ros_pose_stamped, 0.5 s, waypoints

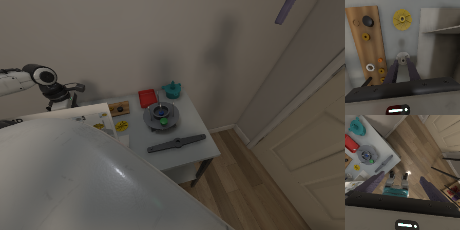R 439 -31 1335, 0 0 -100, 0 -100 0, 128. L 174 594 915, 1 0 -100, -53 -85 0, 30. Base. Head 35 48. Camera 134 45 1364, 55 38 -74, 57 -82 0
right_pose: {position: {x: 0.4389, y: -0.0307, z: 1.3351}, orientation: {x: -1.000, y: 0.000, z: 0.000, w: 0.000}}
right_gripper: {position: 0.1280}
left_pose: {position: {x: 0.1743, y: 0.5944, z: 0.9150}, orientation: {x: -0.962, y: 0.274, z: -0.003, w: 0.002}}
left_gripper: {position: 0.0302}
base: {forward: 0.0000, left: 0.0000, turn_left: 0.000}
head: {pan: 0.610, tilt: 0.838}

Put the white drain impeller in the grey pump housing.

right_pose: {position: {x: 0.4391, y: -0.0308, z: 1.3351}, orientation: {x: -1.000, y: 0.000, z: 0.000, w: 0.000}}
left_pose: {position: {x: 0.1647, y: 0.5987, z: 0.9061}, orientation: {x: -0.959, y: 0.284, z: -0.003, w: 0.000}}
head: {pan: 0.609, tilt: 0.837}
